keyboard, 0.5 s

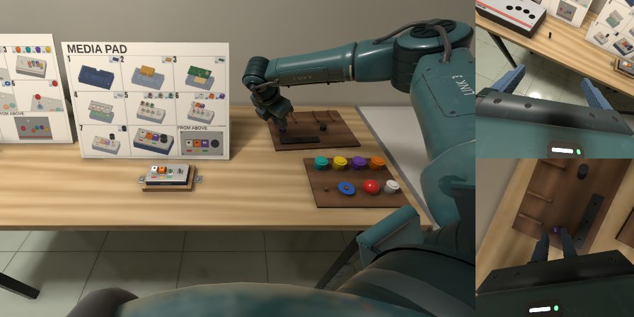R 129 409 567, 40 86 31, 63 -1 -77, 24. L -517 250 74, -19 64 74, 97 1 25, 110. Base. Head -29 45. Camera 458, 0 71 71, 100 0 0

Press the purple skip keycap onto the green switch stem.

R> d13 f21 w8
